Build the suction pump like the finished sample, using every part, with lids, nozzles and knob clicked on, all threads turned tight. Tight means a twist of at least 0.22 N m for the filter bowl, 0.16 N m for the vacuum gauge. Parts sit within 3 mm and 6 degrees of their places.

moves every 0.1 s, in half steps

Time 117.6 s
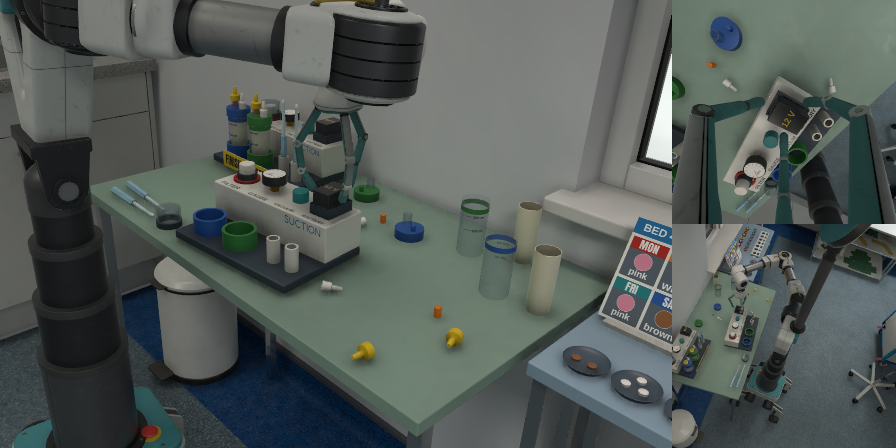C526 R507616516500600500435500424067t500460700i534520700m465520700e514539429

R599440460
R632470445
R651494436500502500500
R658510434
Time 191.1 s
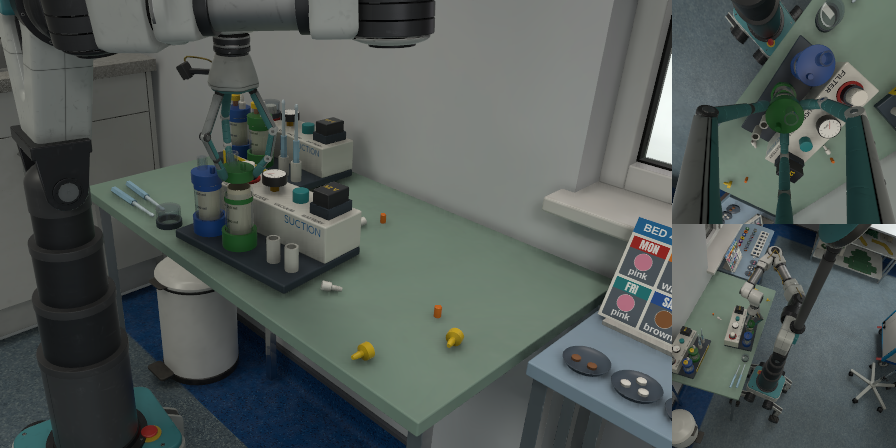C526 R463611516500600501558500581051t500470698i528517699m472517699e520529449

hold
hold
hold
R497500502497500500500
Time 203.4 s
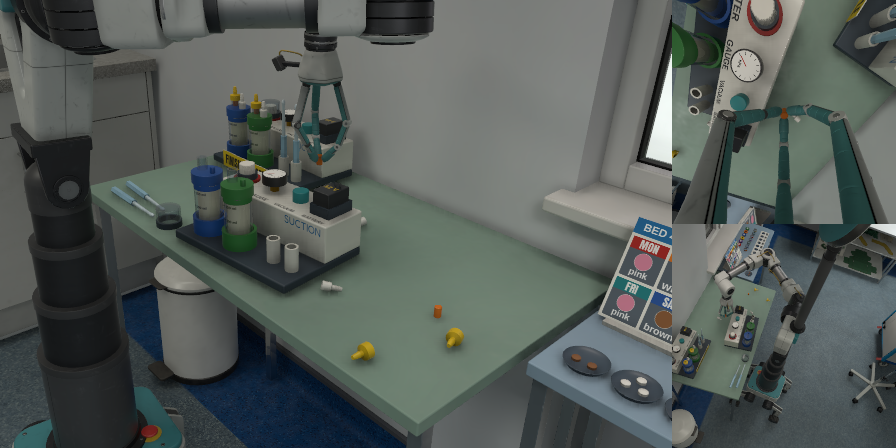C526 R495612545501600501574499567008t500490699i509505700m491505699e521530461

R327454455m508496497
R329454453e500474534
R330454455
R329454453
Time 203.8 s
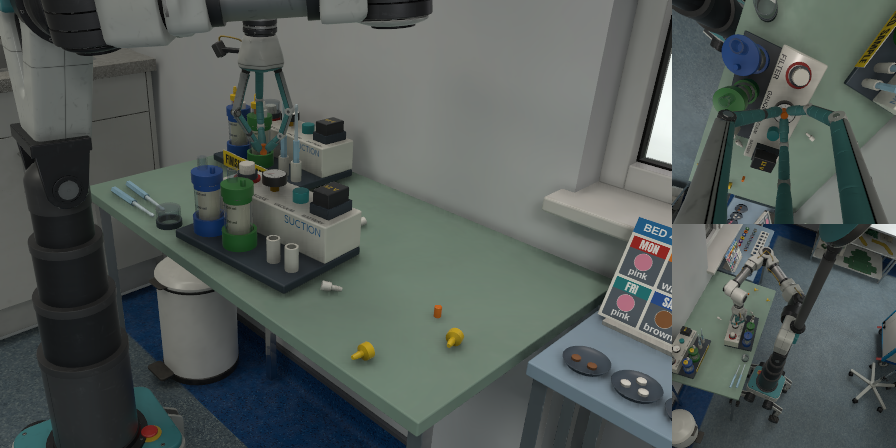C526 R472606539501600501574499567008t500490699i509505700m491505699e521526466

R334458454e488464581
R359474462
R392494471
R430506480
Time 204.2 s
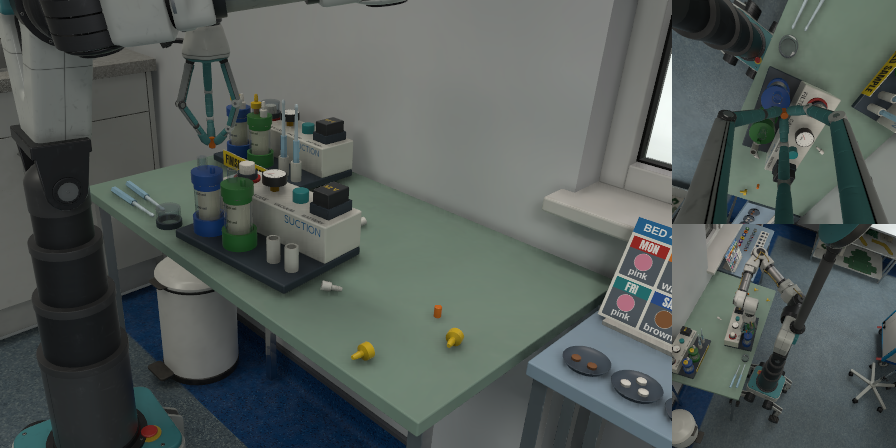C526 R448602533501600501574499567008t500490699i509505700m491505699e519521480

R460508489
hold
hold
hold
hold
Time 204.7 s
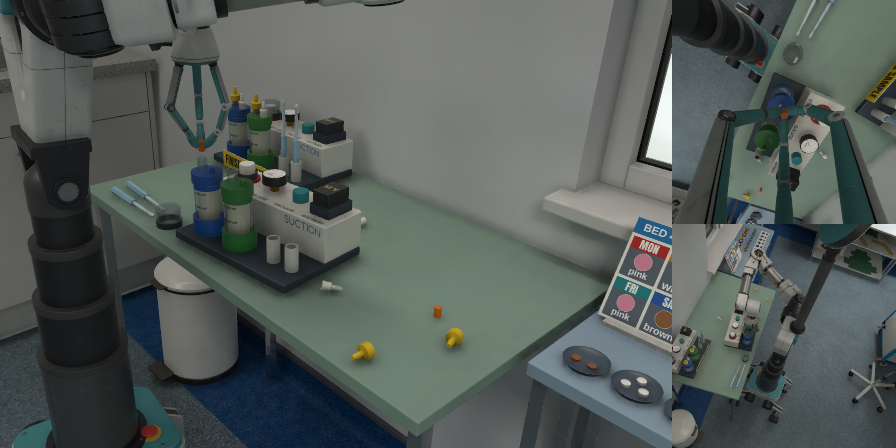C526 R445603531500600500574500567008t500490699i509505700m491505699e518521484

hold
R496502501
R494508499
R494512499499500498500
R494514499
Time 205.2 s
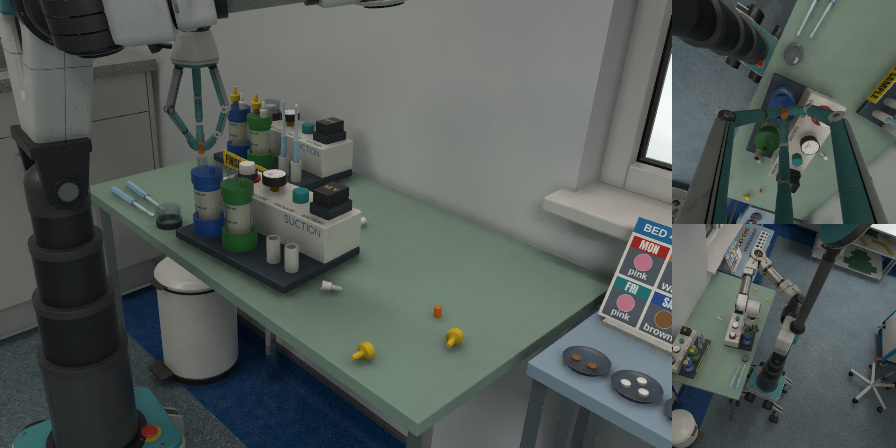C526 R444604531500600500574500567008t500490699i509505700m491505699e518522484

R496514501
R496514501
R497514500
R497512500
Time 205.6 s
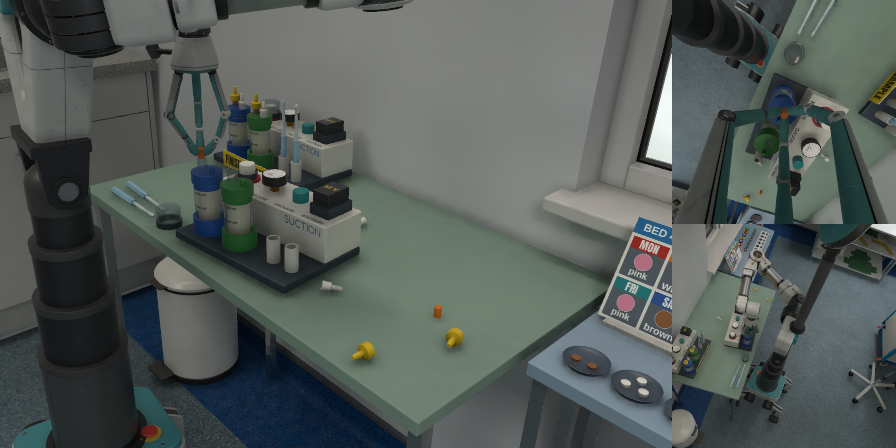C526 R444607531501600500574500567008t500490699i509505700m491505699e518523485

hold
hold
hold
R497500502
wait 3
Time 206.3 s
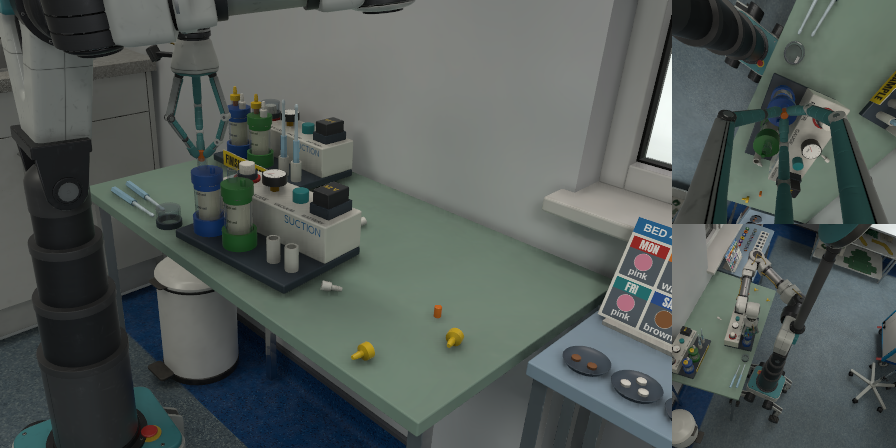C526 R444608531501600500574500567008t500490699i509505700m491505699e518524485

Rt500505498i493496497m506496498
Rt500502499i498499499m502499499
Rt500499500i501500500m499500500
Rt500499500i501501500m499501500
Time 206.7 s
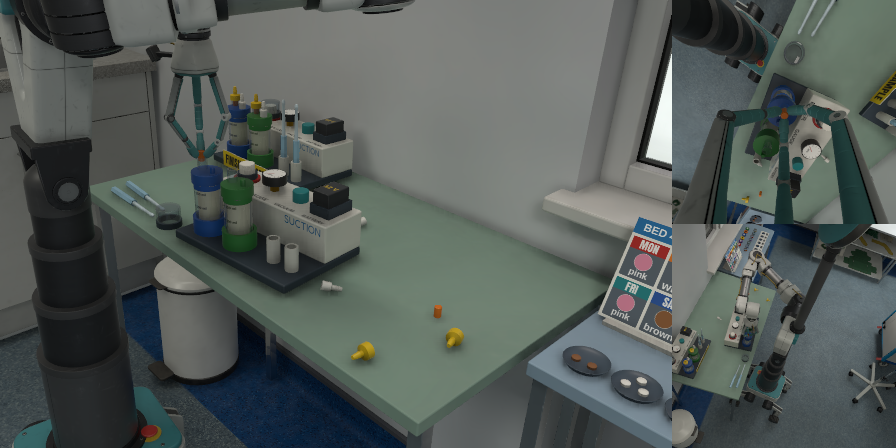C526 R444608531501600500574500567010t500489699i511506700m490506700e518524485

Rt500498500i501501500m499501500
Rt500497500i502501500m498501500
Rt500494500i505503500m495503500
Rt500493500i506503500m494503500
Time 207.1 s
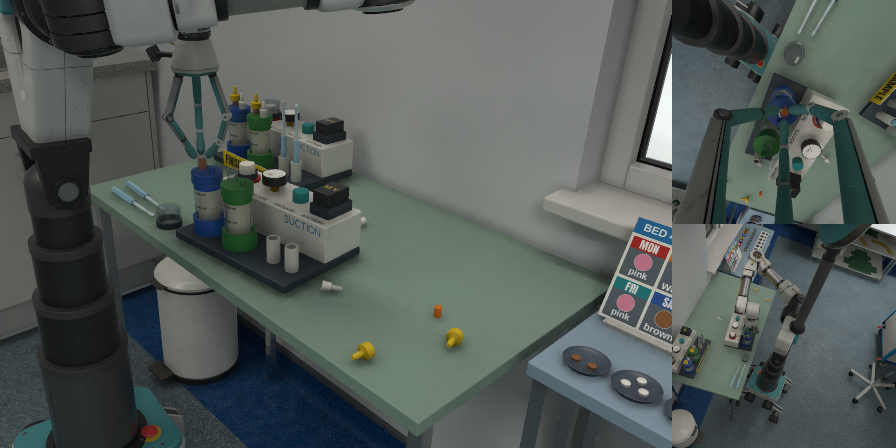C526 R444608531501600500574500567019t500484699i514508700m486508700e518524485

R497498500
hold
hold
hold
R505468494t500499501
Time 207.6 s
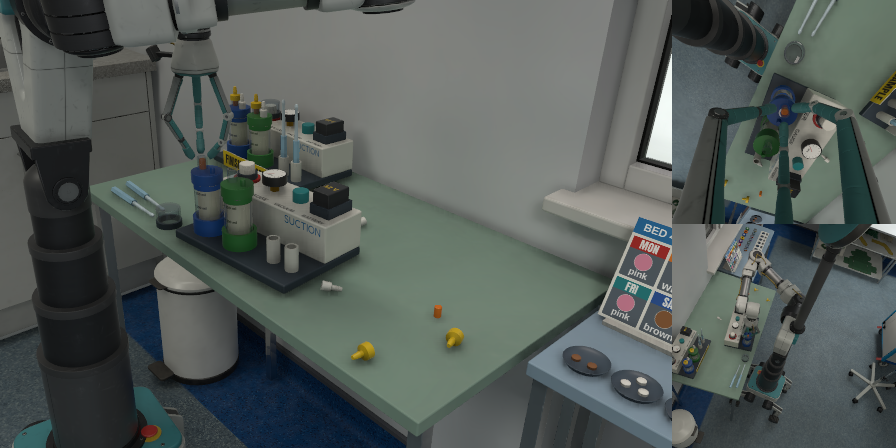C526 R444608531500600500574500567027t500480699i517510700m483510700e518524485

R520440486500502500500
R558438464500506500500
R595460441500512500500e513492326
R624494423500516500500
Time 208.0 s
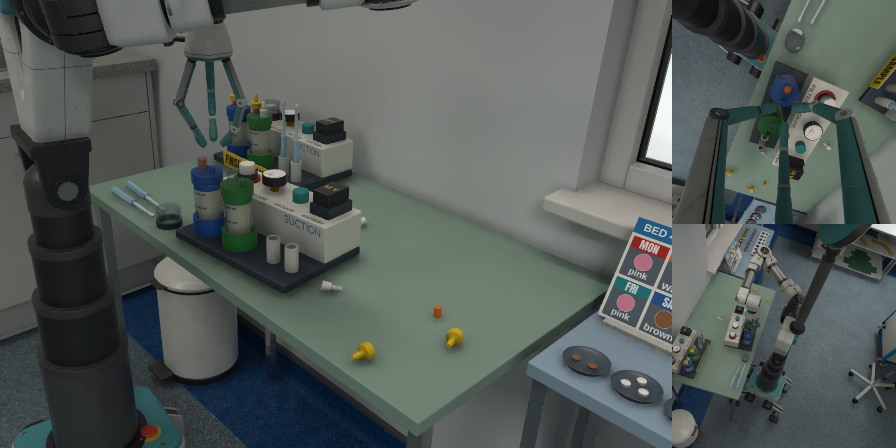C526 R454600526500600500577500564027t500479700i517510700m483510700e520521472

R639518413500518500500
R642534411500520500500
R644540409499522498500
R644542409499524498500
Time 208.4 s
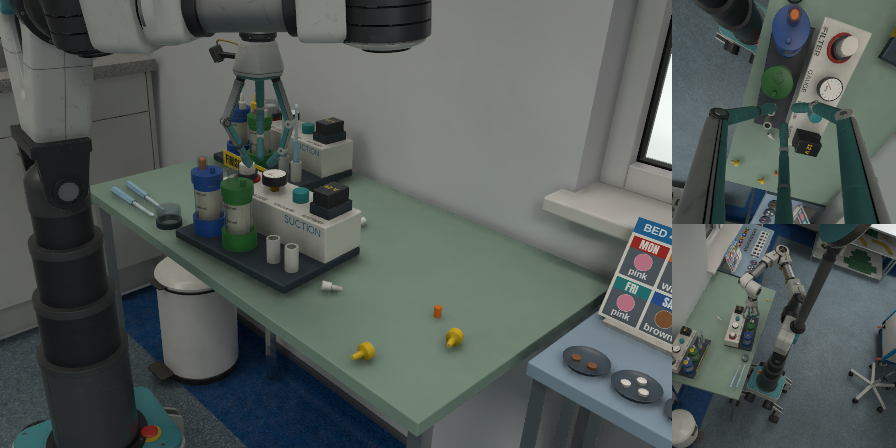C526 R476605512499600500583500556027t500479700i517510700m483510700e517527437

R644542409499524498500
R644544409499524498500
R644544409499524498500
R647544410499524498500
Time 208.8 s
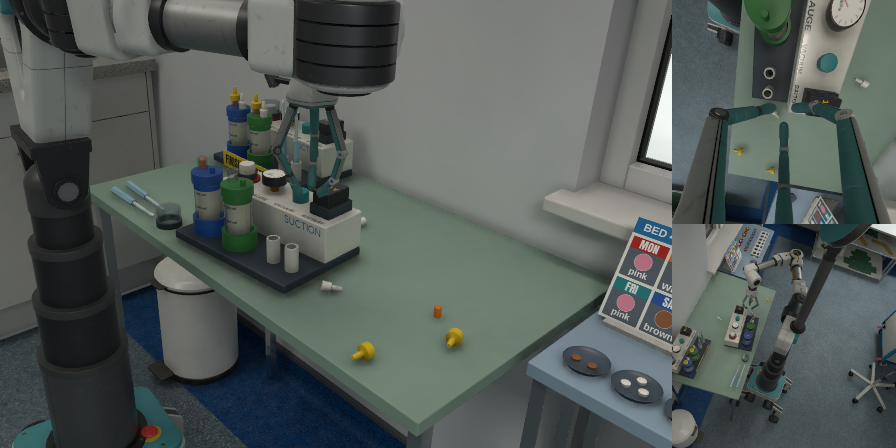C526 R499612498499600500590501545027t500479700i517510700m483510700e506533413

R647542410499524498500
R647542410499524498500
R646542408499524498500
R646542408499522498500
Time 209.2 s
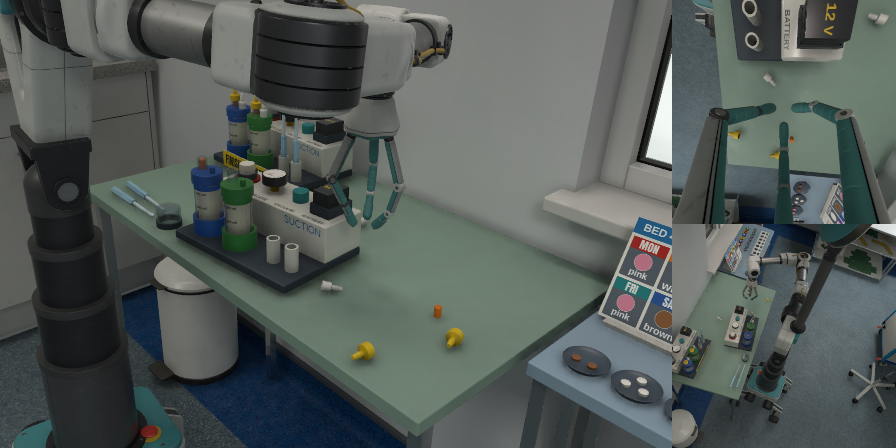C526 R522619485499600500594501533027t500479700i517510700m483510700e498536401

R645544411499522496500
R638556414499520496500
R624572423500518497500
R589584443e510506510
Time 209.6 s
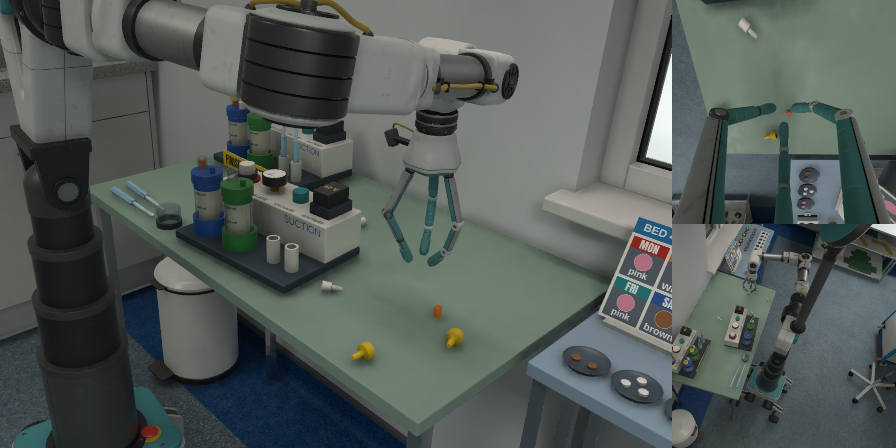C526 R543628472499600500597501523027t500479700i517510700m483510700e496537398

R554586465
R524566486
R507542495
hold
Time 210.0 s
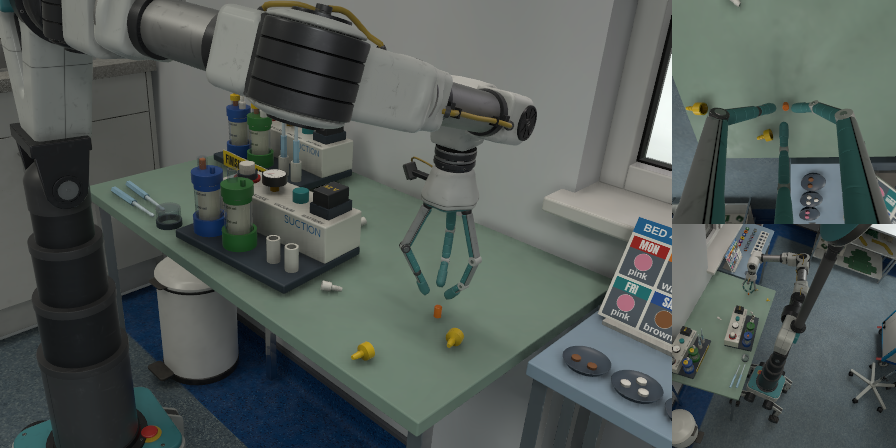C526 R548639468499600500598501521027t500479700i517510700m483510700e497538400

R498506501499502498500
hold
R496498501
hold
hold
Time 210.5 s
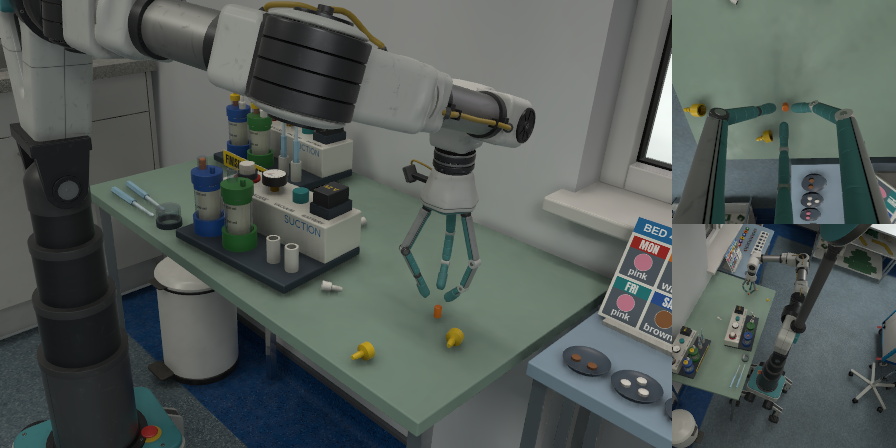C526 R548639468500600500598500520027t500479700i517510700m483510700e498538401

hold
hold
R498496501
R498494501
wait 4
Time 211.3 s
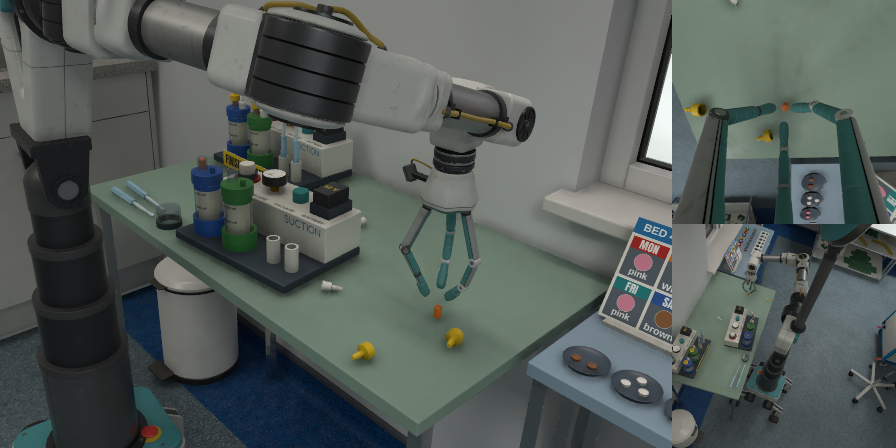C526 R549639468500600500598500520027t500479700i517510700m483510700e498538401

R498514501
R498530501
R500544503
R501546502
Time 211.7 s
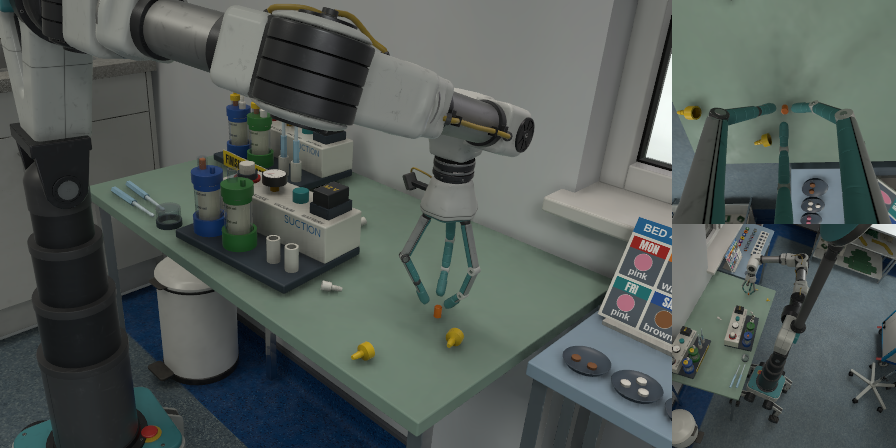C526 R549644469500600500598500520027t500479700i517510700m483510700e499539402

R501534502
hold
R497506500
hold
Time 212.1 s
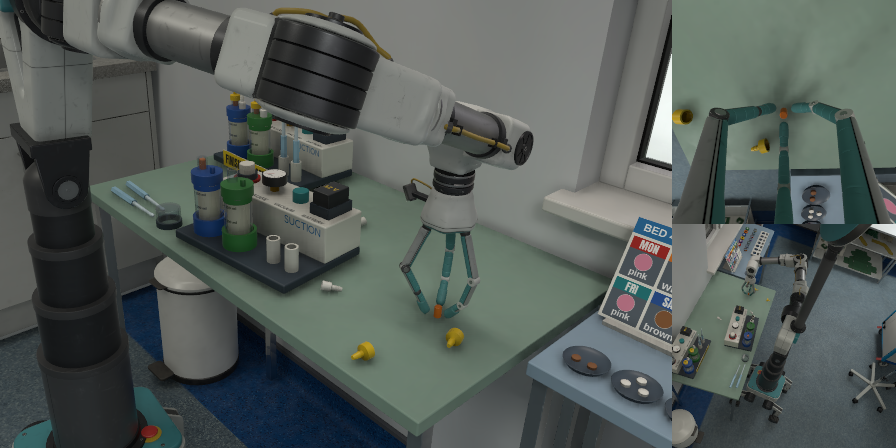C526 R549647469500600500598500520027t500479700i517510700m483510700e500540403

hold
Rt500504500i497498500m503498500
Rt500506500i495497500m505497500
Rt500507500
Rt500506500i495497500m505497500
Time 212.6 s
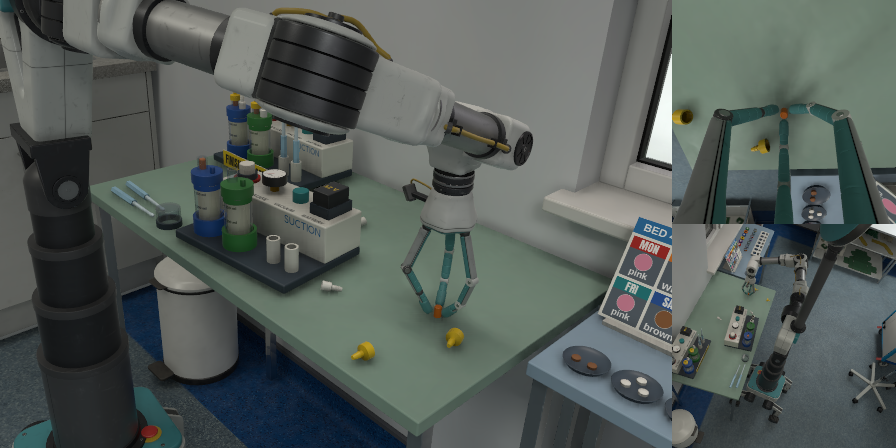C526 R549647469500600500598500520018t500484700i514508700m486508700e500540403

Rt500506500i495497500m505497500
Rt500506500i495497500m505497500
Rt500502499i498499499m501499499
Rt500505497i493496497m507496497
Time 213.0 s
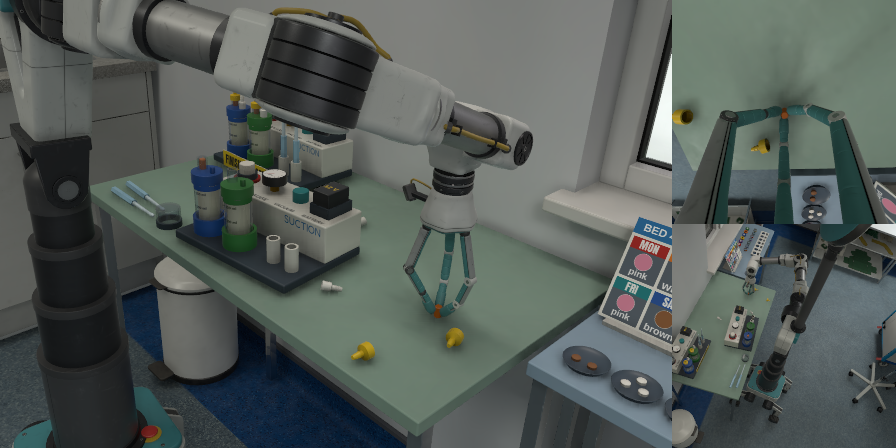C526 R549647469500600500598500520009t500490701i510506700m490506700e499540403

Rt500508496i490494495m510494495
hold
Rt500507498
Ri491495497m509495497
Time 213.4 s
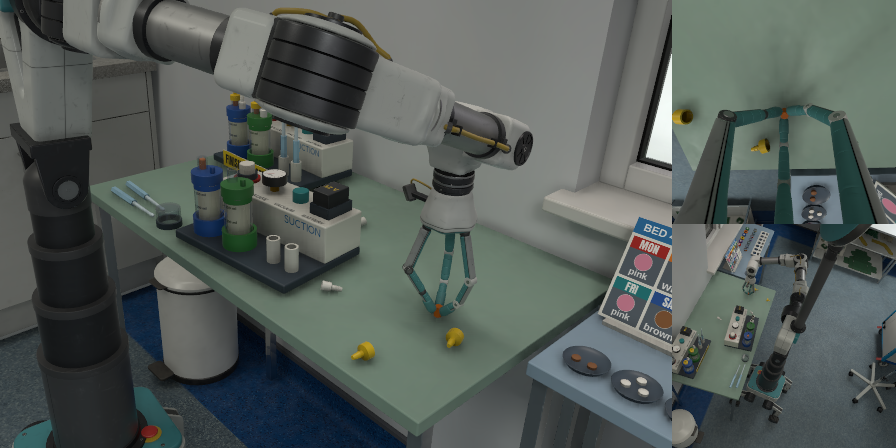C526 R549647469500600500598500520008t500491699i509505699m490505699e499540403

hold
hold
R494460502
R486424507
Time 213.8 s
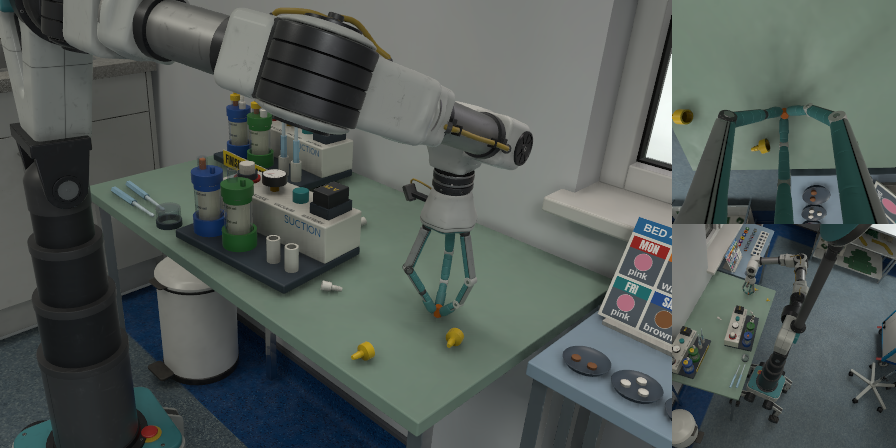C526 R549647469500600500598500520008t500491699i509505700m490506699e499540403

R454398525
R413396546
R378408566
R357420578500498500500
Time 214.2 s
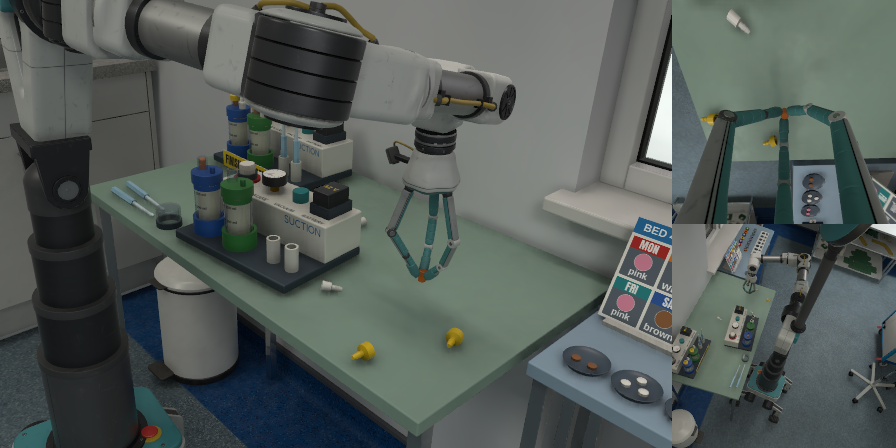C526 R539632474500600500598500520008t500491699i509506700m490506699e496537399

R346428583
R342434585
R341434586e530486533
R341436586e540480547
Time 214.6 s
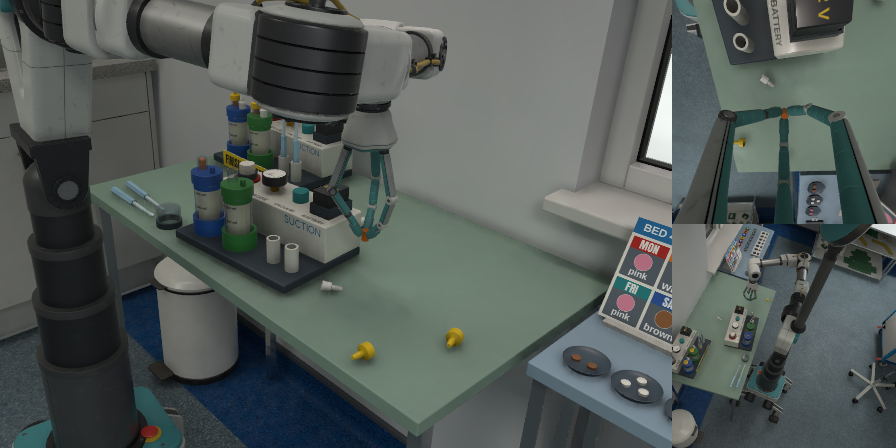C526 R516621487501600500598499521008t500491699i509506700m490506699e498536401

R340436585
R341436584
R340436582t500506498m510495496
R341436584e569466630
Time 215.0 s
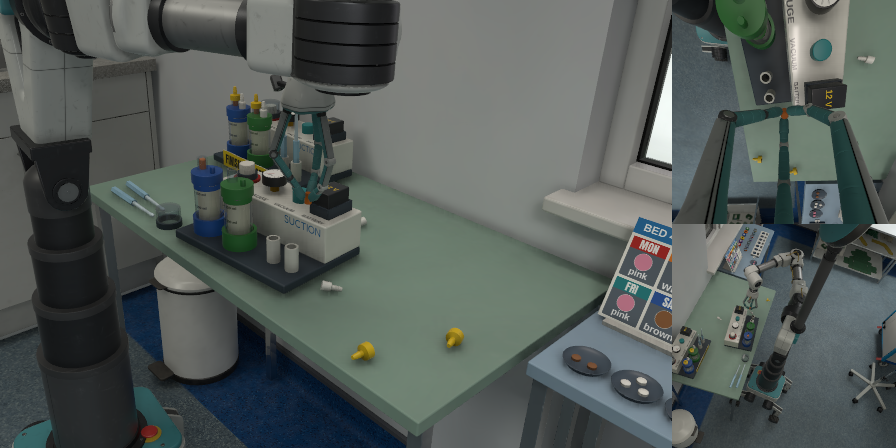C526 R492612501501600500598499521008t500491699i509505700m490506699e508532414

R341436584
R345440581e557448673
R367460568e540460660
R396482553
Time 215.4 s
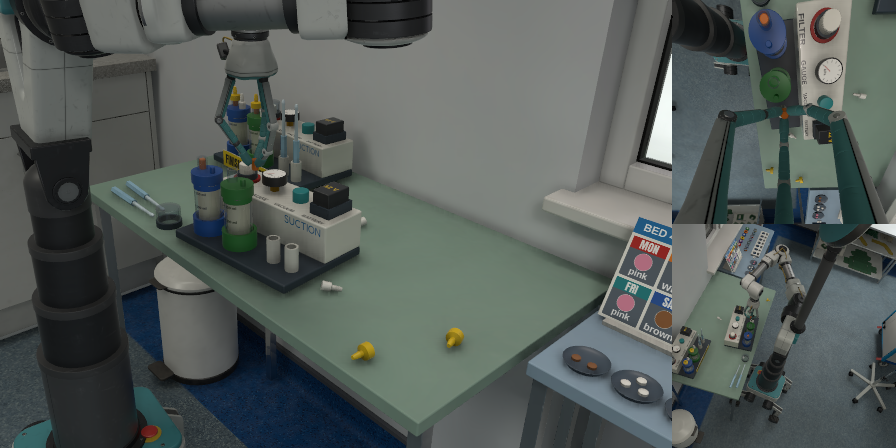C526 R469603513501600500598499521008t500491699i510505700m491506699e518525442

R432498532
R459502519
Ri490495496
hold
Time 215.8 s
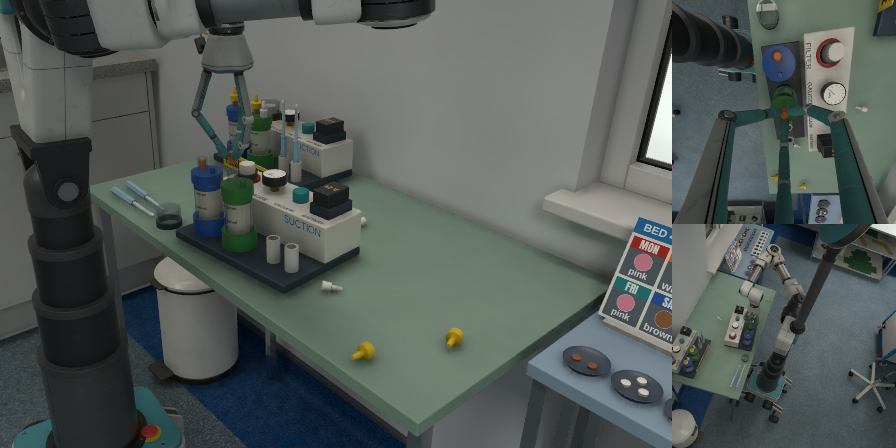C526 R460603518500600500598500521008t500491699i509505700m491506699e520523453

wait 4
R496500501
hold
hold
hold
R498500501
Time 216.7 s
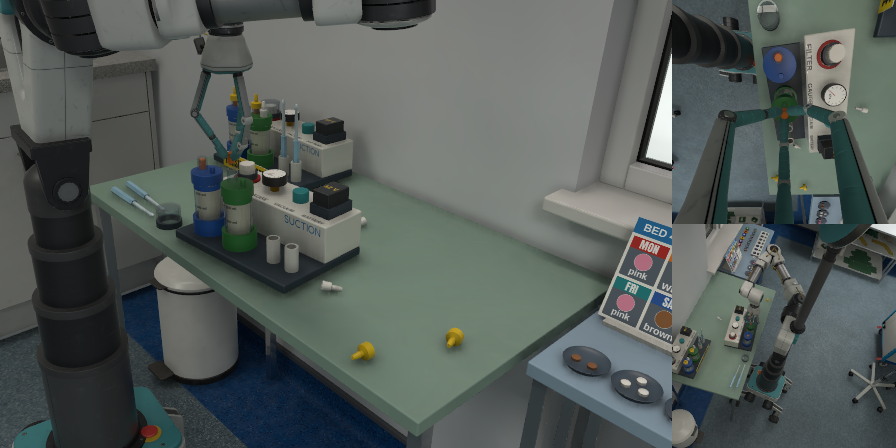C526 R460603518500600500598500521008t500491699i509506699m491506699e520524454

R498504501
R498508501
R498510501499500498500
R498512501
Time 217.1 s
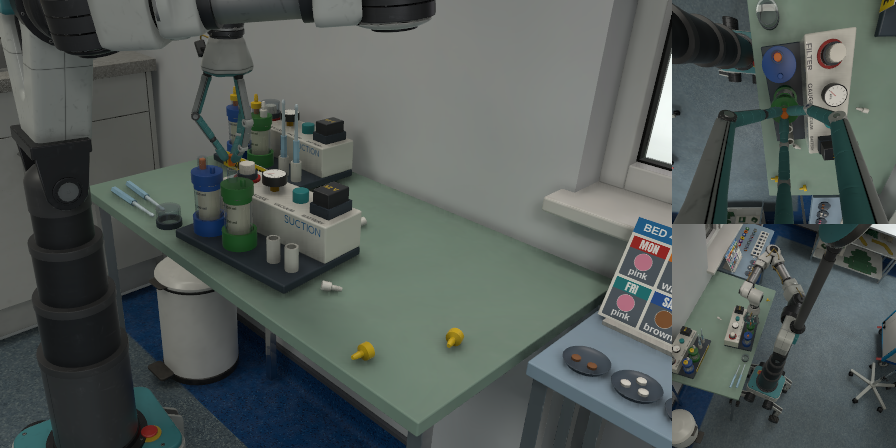C526 R460604518500600500598500521008t500491699i509506699m491506699e520524454

R497512500
R497514500
R497514500
R497512500
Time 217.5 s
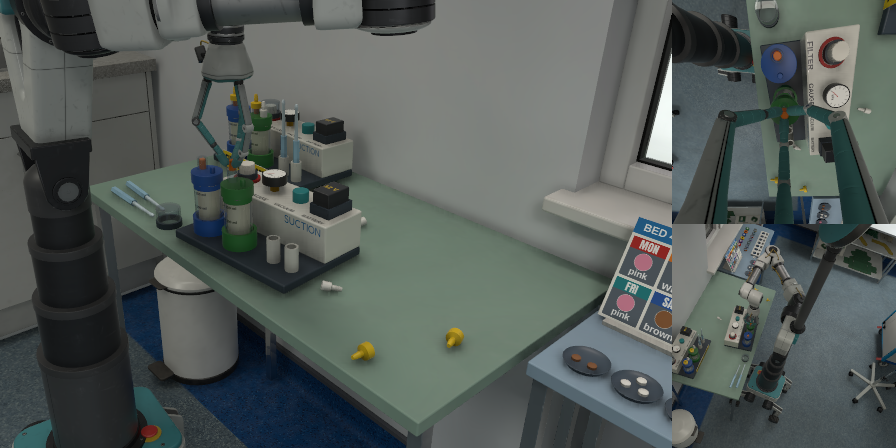C526 R460607518500600499598500521008t500491699i509506699m491506699e520526454

hold
R496504501
hold
hold
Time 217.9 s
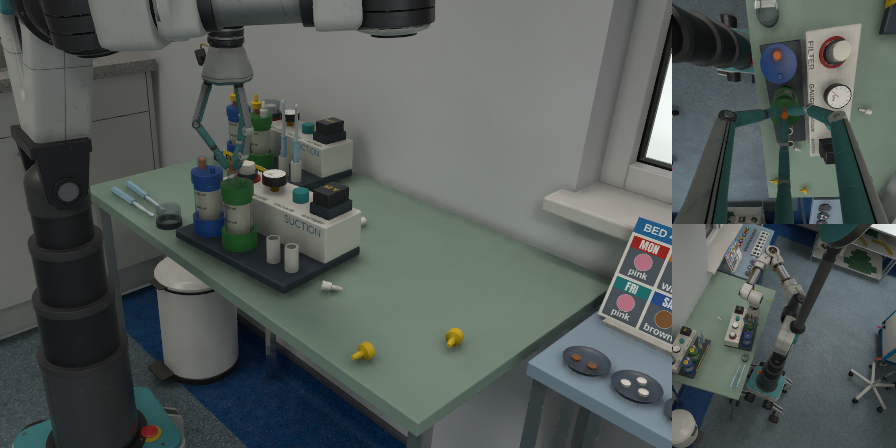C526 R460608518501600500598500521008t500491699i509506699m491506699e520526454

hold
Rt500504499i492497497m507496497
Rt500501500i497499499m502499499
Rt500499500i501500500m499500500
Rt500499500i501500500m499501500
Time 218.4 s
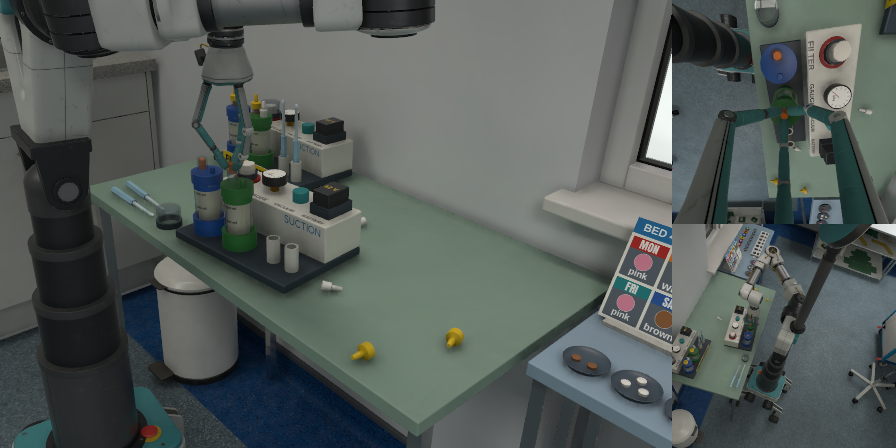C526 R460608518500600500598500521010t500490700i510506700m489506699e520526455

R498498501t500498500i502501500m499501500
Rt500498500i502501500m498501500
Rt500494500i505503500m496503500
Rt500493500i506503500m495503500
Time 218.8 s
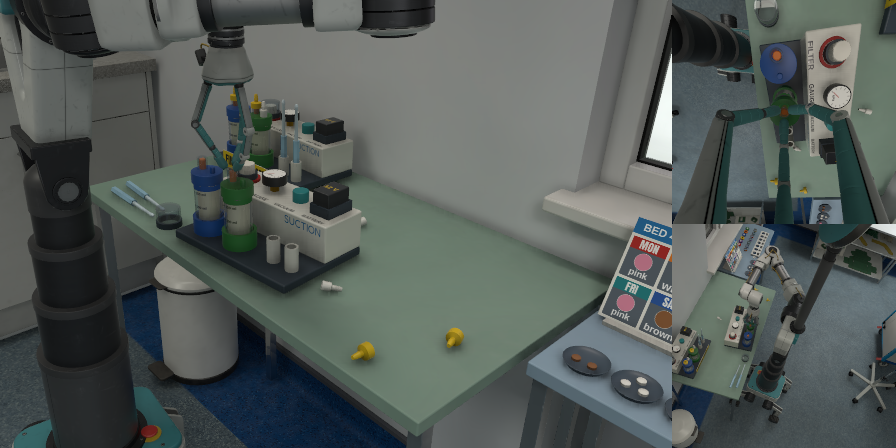C526 R461608518500600500598500521016t500486700i513508700m487508700e520526454

Rt500494500
Ri502501500
Rm499500500
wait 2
R514476510500504500500t500499500
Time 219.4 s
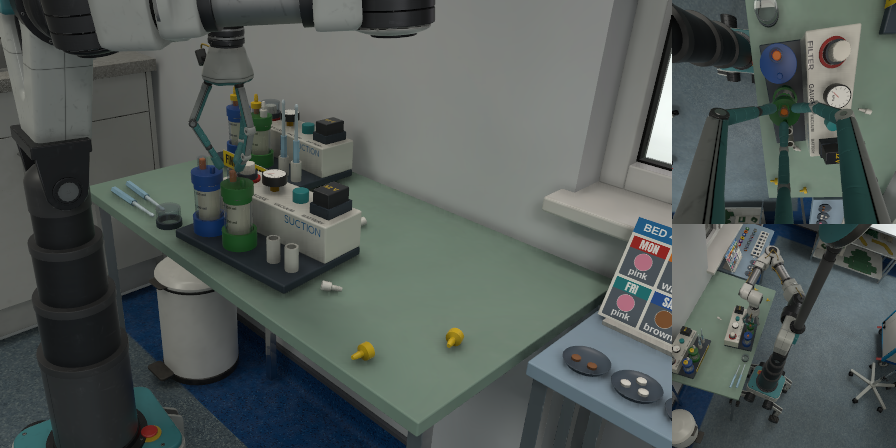C526 R461608518500600500598500521026t500480700i517510700m483510700e520526454

R538462520500510500500
R578474538500520500500
R613504553500532500500e495508457
R638532565500540500500e497518471
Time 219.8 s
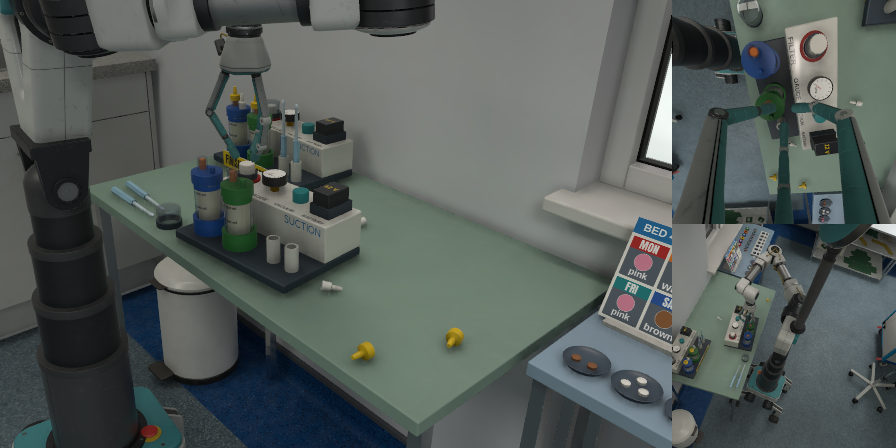C526 R470604522500600499599500513027t500479700i517510700m483510700e520526450

R651548570500548500500
R655554572502550499500
R655556572500552497500
R652560572500552497500
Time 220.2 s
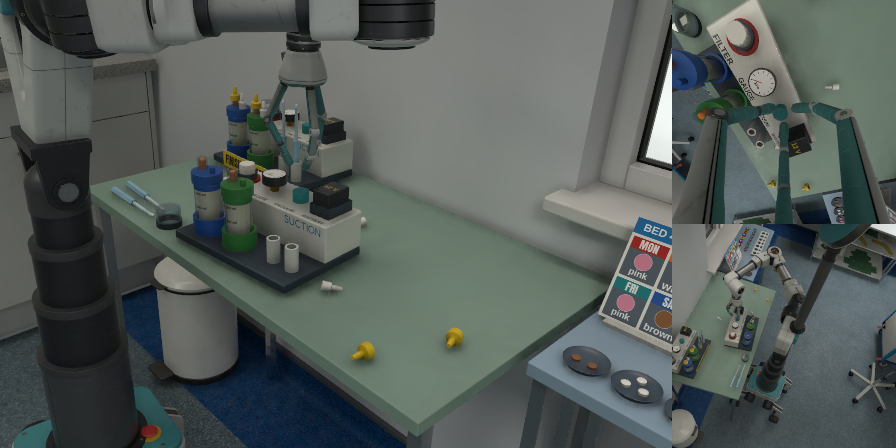C526 R494612533499600499599501487027t500479700i517510700m483510700e520530450

R647568568500550497500e506530533
R630590561502546496500
R608612549502538496500
R569620532502526496500
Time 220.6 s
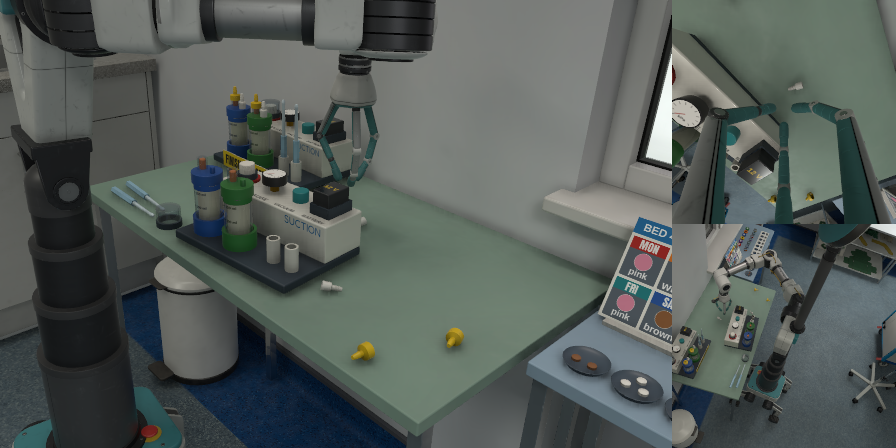C526 R515625543499600499593500462027t500479700i517510700m483510700e521535457

R537610518
R513578508
R502546503
hold
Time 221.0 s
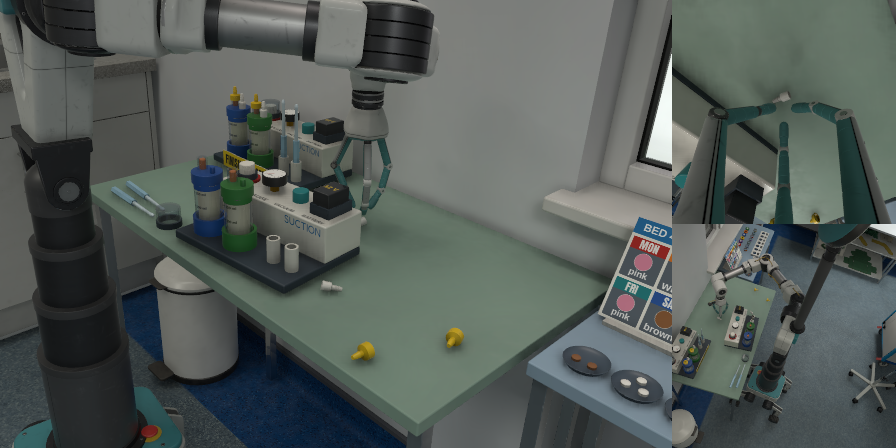C526 R520639545500600500590500457027t500479700i517510700m483510700e521542460

hold
hold
hold
hold
R505504521500496500500
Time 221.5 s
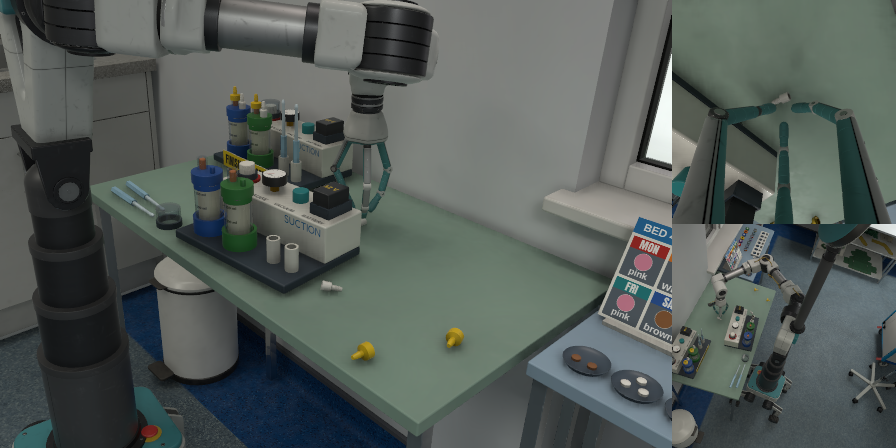C526 R520641545500600500590500457027t500479700i517510700m483510700e521543460

R512512538500492500500
R513524542500490500500
R507534531
R501538516
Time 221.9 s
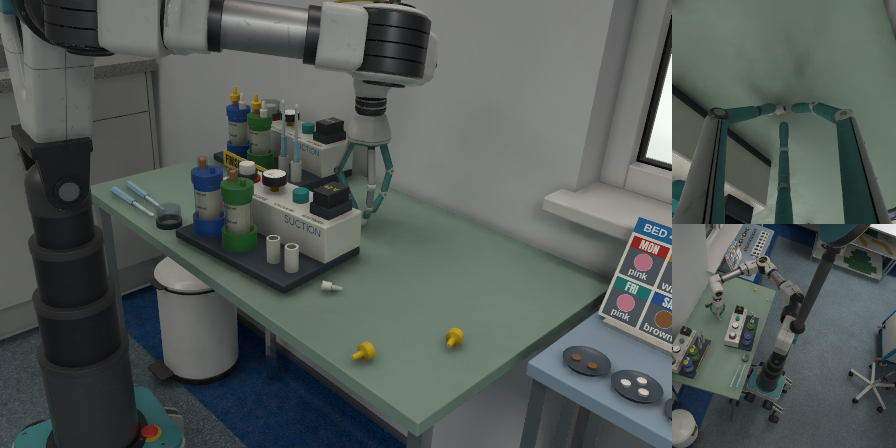C526 R522644551500600500592500461027t500479700i517510700m483510700e521545466

R499536506
R498526501
hold
hold
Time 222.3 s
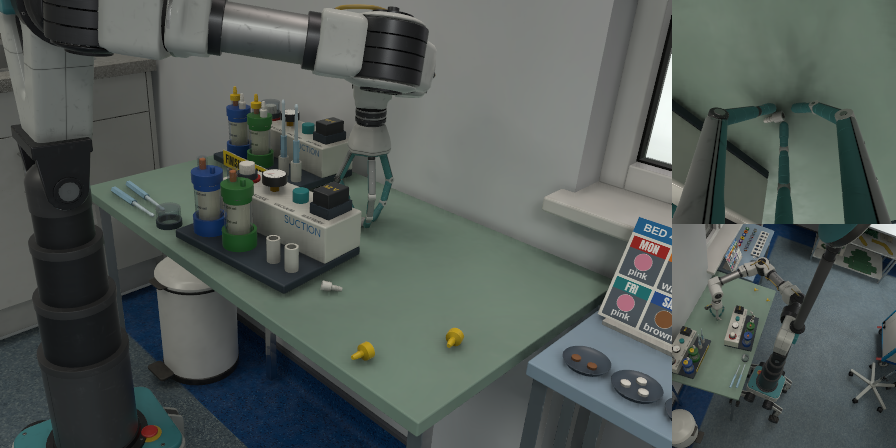C526 R523649551500600500592500461027t500479700i517510700m483510700e520547467

hold
hold
Rt500507499m507496498
hold
Rt500507499m507496498
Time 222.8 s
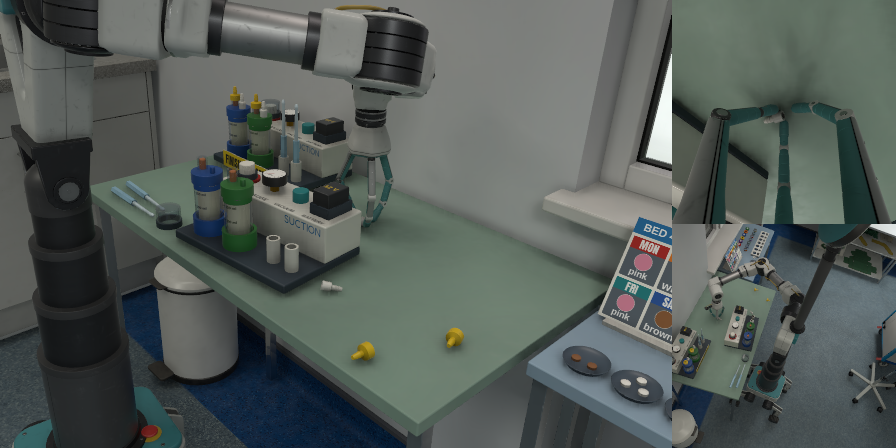C526 R522649551500600500592500461021t500484699i517510700m487508698e520547467

Rt500507498m507495497
Rt500508498
Rt500507498m505494498
Rt500506498m503494498
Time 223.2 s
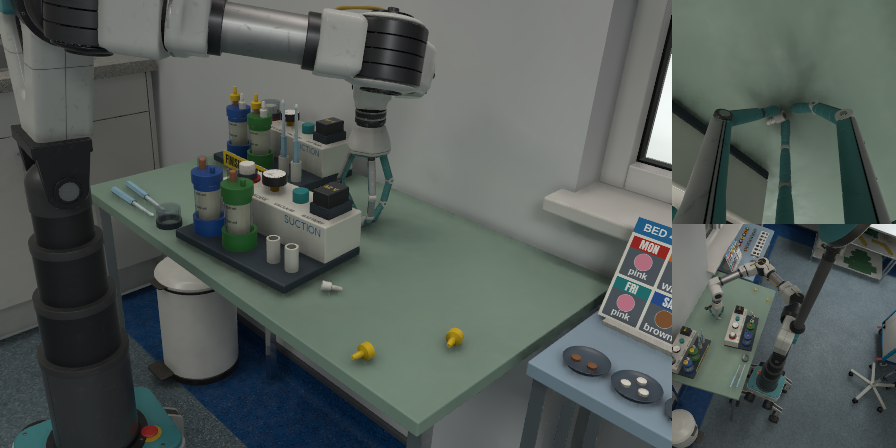C526 R522649551500600500592500461018t500487699i517510700m490509698e520547467

Rm503493498
hold
hold
R498460501
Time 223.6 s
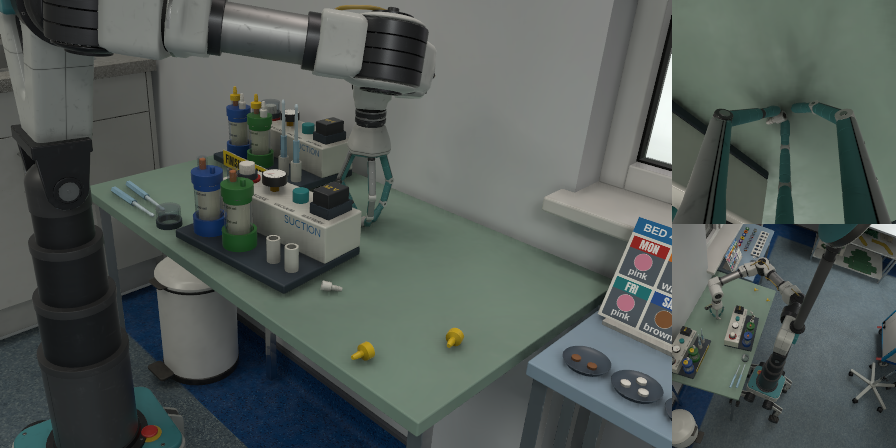C526 R522649551500600500592500461018t500487698i517510700m489509698e520547467

R497420500e505460489
R497370500500502500500e506436477
R493342493500508500500e504424475
R486332476500532500500
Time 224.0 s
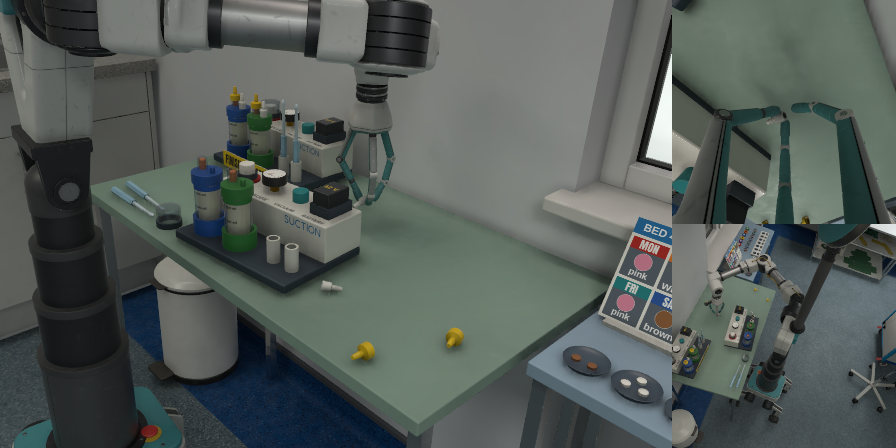C526 R523634551501600500592500460018t500487699i517510700m489509698e521540465

R474340455498558501500
R461370427498582501500
R452402407498594501500
R446436394498598501500
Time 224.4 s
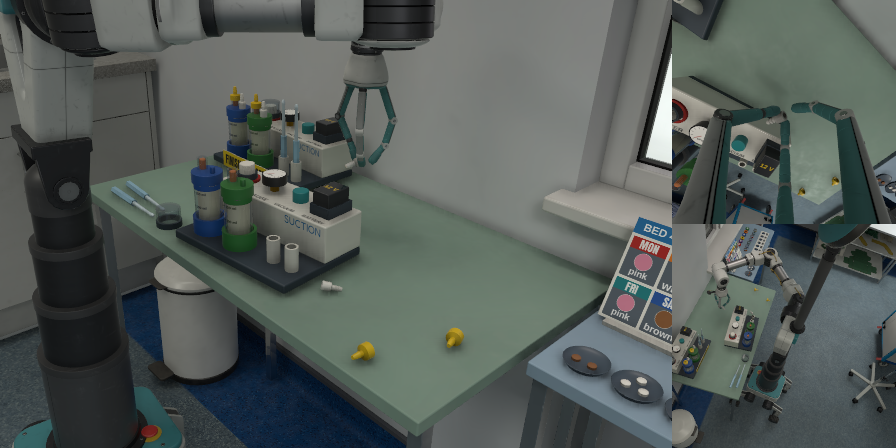C526 R518612542500600500572500431018t500487698i517510700m489509698e521530454

R442462389500600500500
R441478387498602501500e476494388
R442486389498602501500e470498387
R442490389498602501500e463500387
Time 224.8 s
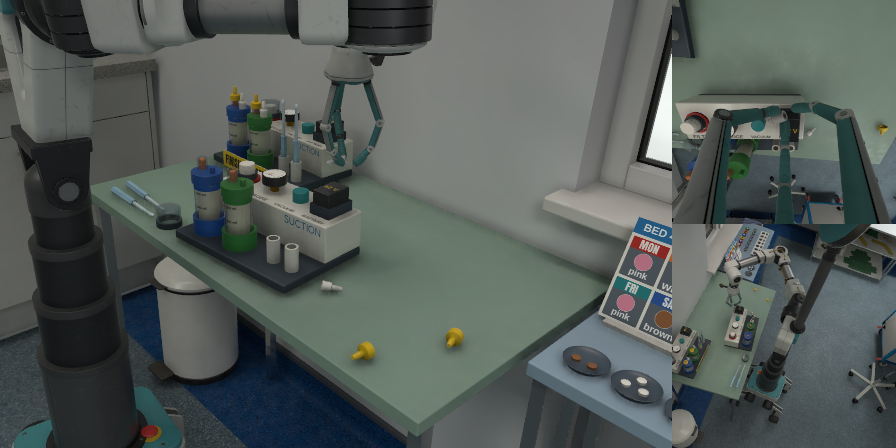C526 R510607525500600501527500404018t500487698i517510700m489509698e517528437

R441492387498602501500e457506386
R441492387498602501500e451512383
R439494384498602501500e440514379
R438506380498602501500
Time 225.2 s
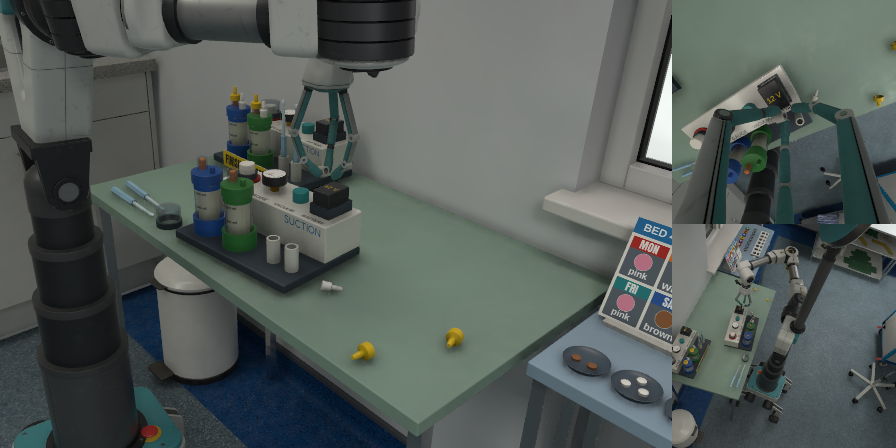C526 R501607507500600500473500404018t500487699i517510700m489509698e510529419

R438526380498600501500
R442564389498590501500
R449600406498576501500
R463616436498550501500
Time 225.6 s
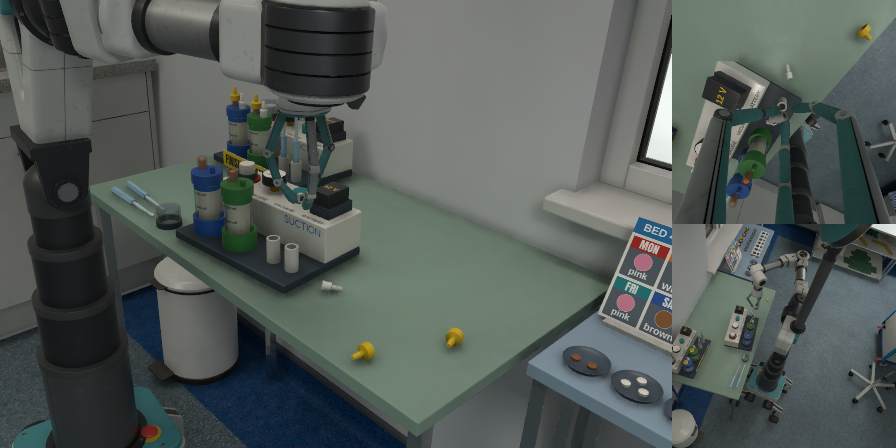C526 R493614490500600500430500428018t500487699i517510700m489509698e499534402

R477610463
R489580484
R494550495
hold
